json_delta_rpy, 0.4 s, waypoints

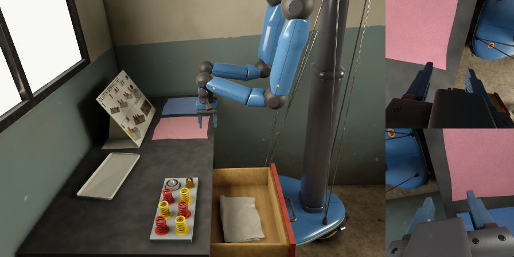R 437 -86 864, 0 0 -100, 100 0 0, 60. L 436 91 862, 0 0 -100, -100 0 0, 60. Base. Camera 340 1376 1545, 12 -87 -48, -99 -8 -9

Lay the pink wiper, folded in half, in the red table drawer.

{"right": {"position": {"x": 140.9, "y": -5.9, "z": -18.1}, "grip": 0.60}, "left": {"position": {"x": 141.2, "y": -6.4, "z": -16.4}, "rotation": {"roll": 0.0, "pitch": 0.0, "yaw": 0.1}, "grip": 0.59}}
